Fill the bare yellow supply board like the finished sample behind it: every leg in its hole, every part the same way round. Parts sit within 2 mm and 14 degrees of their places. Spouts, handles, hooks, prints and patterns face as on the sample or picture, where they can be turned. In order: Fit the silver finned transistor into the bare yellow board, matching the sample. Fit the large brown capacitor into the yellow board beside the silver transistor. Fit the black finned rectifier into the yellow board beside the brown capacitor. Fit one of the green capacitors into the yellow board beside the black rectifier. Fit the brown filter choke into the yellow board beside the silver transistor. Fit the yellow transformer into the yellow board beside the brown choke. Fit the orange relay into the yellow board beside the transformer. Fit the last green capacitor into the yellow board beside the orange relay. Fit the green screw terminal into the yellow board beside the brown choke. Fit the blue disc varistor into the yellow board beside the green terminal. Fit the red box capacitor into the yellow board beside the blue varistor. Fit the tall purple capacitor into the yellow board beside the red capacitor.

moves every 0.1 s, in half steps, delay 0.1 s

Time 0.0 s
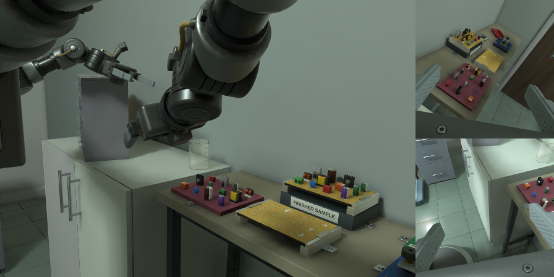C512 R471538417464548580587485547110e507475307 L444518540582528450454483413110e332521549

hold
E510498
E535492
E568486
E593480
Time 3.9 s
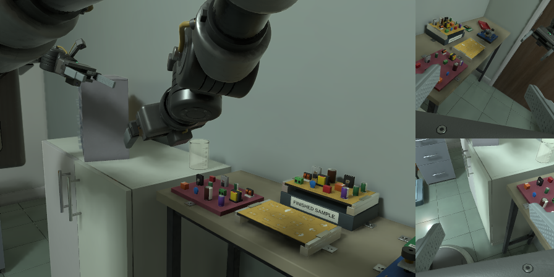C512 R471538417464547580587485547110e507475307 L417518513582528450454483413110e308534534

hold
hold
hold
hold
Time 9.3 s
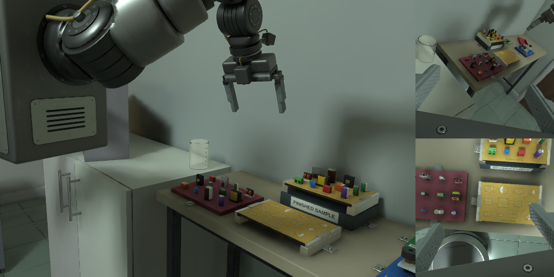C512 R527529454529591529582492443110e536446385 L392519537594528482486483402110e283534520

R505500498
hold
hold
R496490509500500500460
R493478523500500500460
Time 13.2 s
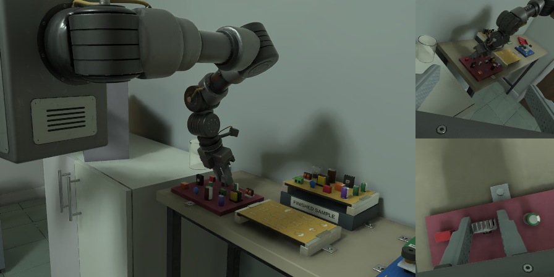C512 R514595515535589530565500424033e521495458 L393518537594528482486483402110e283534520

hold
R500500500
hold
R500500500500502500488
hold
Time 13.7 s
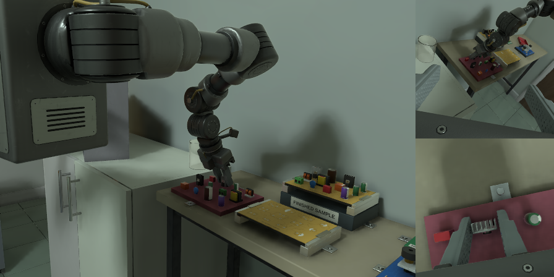C512 R514595515535589530565500424033e521495458 L393519537594528482486483402110e283534519

hold
hold
hold
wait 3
R500484500
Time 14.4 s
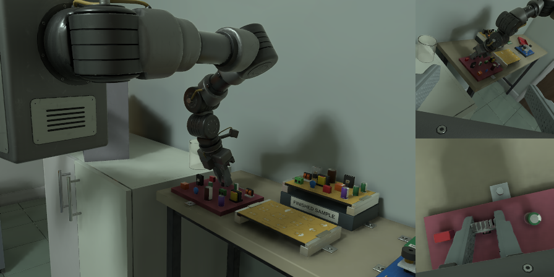C512 R514595515535589529564500423026e521495458 L393519537594528482486483402110e283534519

R501466498
R503444495
R510434485
R529442454
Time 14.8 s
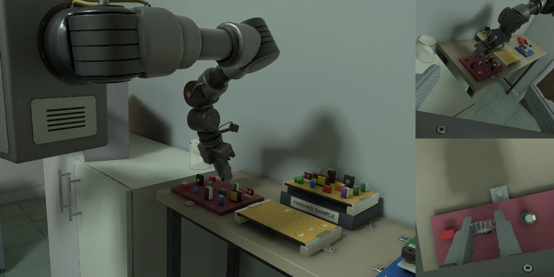C512 R514589515535589529564500423026e521491457 L393519537594528482486483403110e283534519

R551462423e557460430
R566478403e566468412
R570488399
R568496398
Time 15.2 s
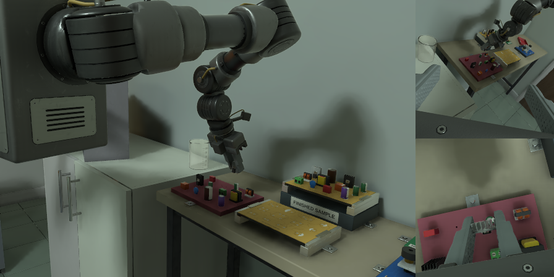C512 R523580501535589530564500423026e532482444 L392519537594528481486483403110e283534520

R567504399e567518377
R566510403e560530374
R563518408e546530384
R550528426e530526408
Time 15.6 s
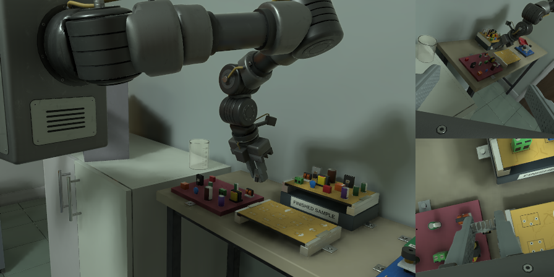C512 R537580481535589529564500423026e545485420 L392519537594528481486483403110e283534520

R535536448
R517536475
R504532491
R500518500e501522494
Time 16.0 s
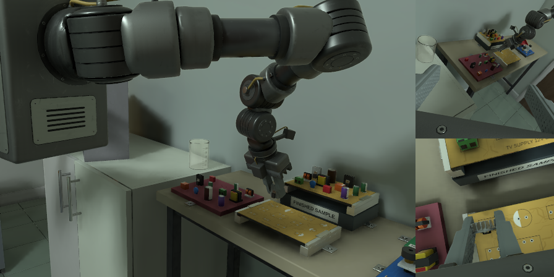C512 R544587469535589529564500423026e549491406 L393518536594528482486483402110e283534519

R500506500e503512499
hold
hold
hold
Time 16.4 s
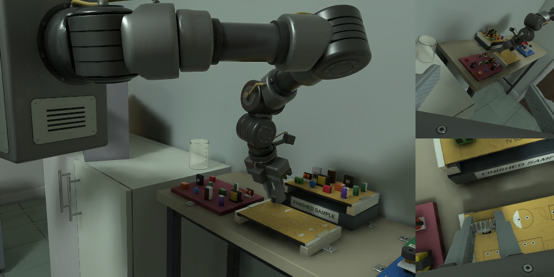C512 R545589469535589529564500423026e550493406 L393518537594528482486483402110e283534520

R499502502
R499506502
R500506500
R500506500
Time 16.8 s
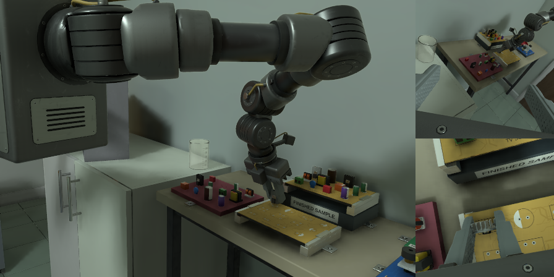C512 R544590469535589529564500423026e550494406 L392519537594528482486483402110e283534519

R500508500
R500512500
hold
hold
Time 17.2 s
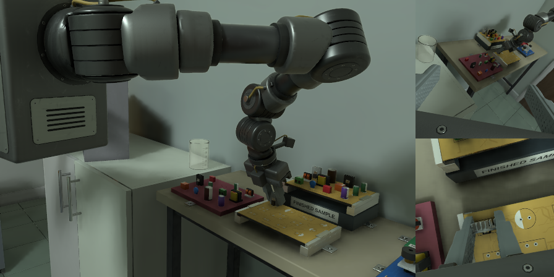C512 R544592469535589529564500423026e550495406 L393519537594528482486483402110e283534519

hold
R501504498500500500510
R501504498500500500507
hold
hold
